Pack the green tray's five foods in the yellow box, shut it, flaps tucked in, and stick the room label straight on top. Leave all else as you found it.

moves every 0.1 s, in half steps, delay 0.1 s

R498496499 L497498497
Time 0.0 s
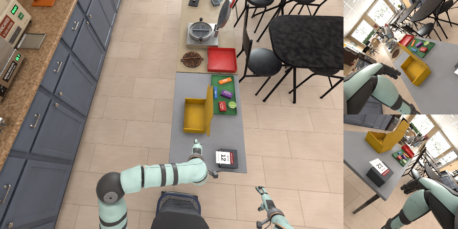C568 R604732226500600500513500599080t513490603i518589604m503590605e629677135 L523694280500600500488500401081t513510603i518411604m503411605e447634244

R497490497e502508496 L497490497
R497476497e504516495 L497476497e504476491
R497466497e505512498 L498464495e504462486
R499468497e505502503 L497466497e505466489
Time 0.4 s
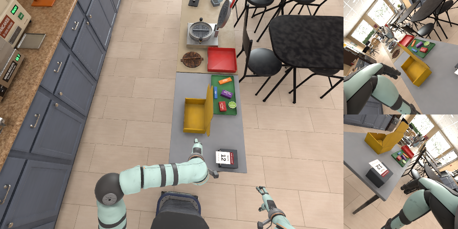C568 R604729226500600500513500599080t513490603i518589604m503590605e629679134 L523691279500600500488500401081t513510603i518411604m503411605e448632243

R498482499e505504504 Le504482495
Re504510502 L497498503
hold
hold
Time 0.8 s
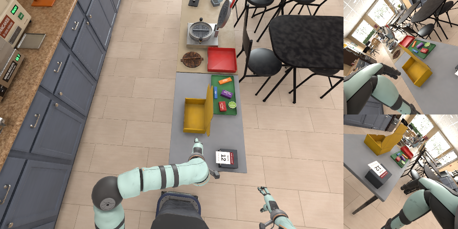C568 R604726226500600500513500599080t513490603i518589604m503590605e630680134 L523688279500600500488500401081t513510603i518411604m503411605e448627241

hold
hold
L499496493
L502504490495500496500
